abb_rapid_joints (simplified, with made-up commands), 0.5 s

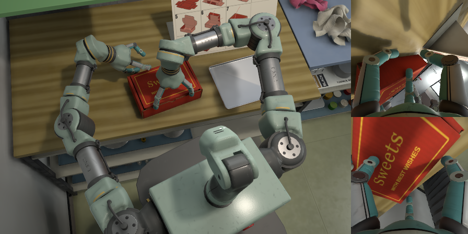R joints 95 30 -96 112 -119 103 54, 447 -105 84, -1 0 -100, -100 9 1, 140, tips 0 -77 147, 68 39 146, -68 39 147. L joints 74 8 -70 47 -96 84 -30, 615 -75 54, -11 -72 -69, 84 -44 32, 53, tips 0 35 147, 30 -17 147, -30 -18 147. Torso joints 337. Base. Camera -37 176 1116, 34 -22 -91, -47 -88 4
T_ROB_R: MoveAbsJ [95.0,30.1,-95.6,111.6,-119.4,103.3,53.8], v10, fine, tool0;
T_ROB_R: g_MoveTo 140.1;
T_ROB_R: Set_thumb [0.0,-76.8,146.8];
T_ROB_R: Set_index [68.2,39.2,146.4];
T_ROB_R: Set_middle [-68.3,39.0,146.6];
T_ROB_L: MoveAbsJ [73.8,7.6,-69.9,47.2,-95.9,84.5,-29.9], v10, fine, tool0;
T_ROB_L: g_MoveTo 53.4;
T_ROB_L: Set_thumb [0.0,34.8,146.5];
T_ROB_L: Set_index [30.1,-17.2,146.7];
T_ROB_L: Set_middle [-29.7,-18.0,147.0];
Set_torso [337.3];
Set_base [0.0,0.0,0.0];

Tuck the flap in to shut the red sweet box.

T_ROB_R: MoveAbsJ [93.8,29.6,-95.6,108.0,-115.6,104.2,50.1], v30, fine, tool0;
T_ROB_R: g_MoveTo 141.3;
T_ROB_R: Set_thumb [0.0,-79.8,145.8];
T_ROB_R: Set_index [67.2,39.2,146.4];
T_ROB_R: Set_middle [-67.8,39.1,146.5];
T_ROB_L: MoveAbsJ [73.8,7.6,-69.9,47.3,-96.0,84.3,-29.8], v10, fine, tool0;
T_ROB_L: g_MoveTo 54.4;
T_ROB_L: Set_thumb [0.0,35.0,146.7];
T_ROB_L: Set_index [30.2,-17.3,146.7];
T_ROB_L: Set_middle [-30.1,-20.2,147.3];
Set_base [-0.1,0.0,0.0];
